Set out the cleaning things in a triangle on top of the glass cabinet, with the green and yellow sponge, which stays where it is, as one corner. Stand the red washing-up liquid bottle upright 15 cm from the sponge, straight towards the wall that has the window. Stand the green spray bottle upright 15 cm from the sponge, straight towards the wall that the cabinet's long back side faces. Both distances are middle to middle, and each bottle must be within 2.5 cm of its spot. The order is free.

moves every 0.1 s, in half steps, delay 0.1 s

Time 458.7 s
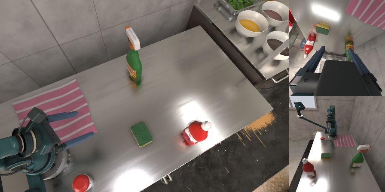C566 R457632284552573544433503574080

hold
R505500495492496500500
R511502487481492498500
R526504473462482495500
R539504459441472494500
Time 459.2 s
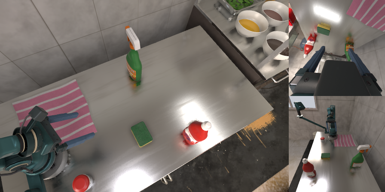C566 R458632283551575541431508572080

R555502447424464494500
R565498439415458496500
R572494435411456497500
R576488434409456500500
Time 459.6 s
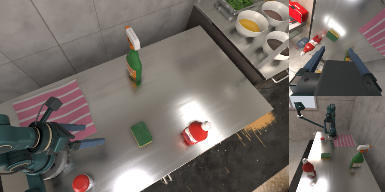C566 R467633274547587517419535547080

R581482435408456502500
R584474438406458505500
R586468446407458506500
R587464452409460508500
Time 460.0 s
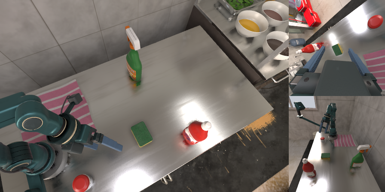C566 R480630264545587482412547503080

R581462461418466508500
R571464472428472508500
R553470483444478506500
R538478488460484504500
